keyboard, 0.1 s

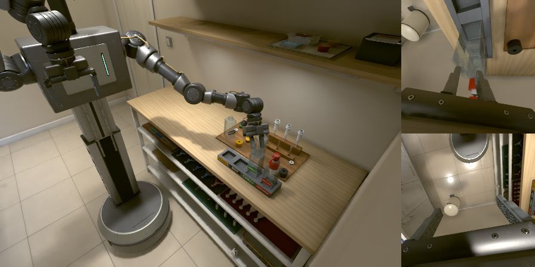R -399 309 598, 0 100 0, 74 0 67, 110. L 251 646 699, 12 81 -58, 98 2 22, 31. Base. Camera 819, -1 61 79, 100 2 0

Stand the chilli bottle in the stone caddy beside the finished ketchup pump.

L> f1 s1 x7
